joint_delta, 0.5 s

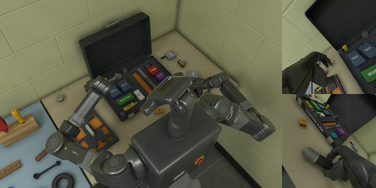R joints -40 39 37 122 68 -63 -28, 257 -423 23, 0 0 -100, 93 36 0, 31, tips 15 23 125, 24 69 126, 6 70 125, -10 40 66, -22 39 59. L joints 63 24 -65 105 33 -94 65, 502 55 154, 0 0 -100, -100 0 0, 34, tips 15 -22 124, 24 -71 125, 6 -71 125, -10 -40 66, -21 -39 59. Torso joints 353. Base. Camera -258 328 1268, 46 -33 -82, -59 -81 0

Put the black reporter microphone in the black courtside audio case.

R500500500500500500500482t502526493i498486496m499488496r500500497l501500497 L500500500500500500500501t500501500i499500500m500501500r500500500l500500500 B500500500
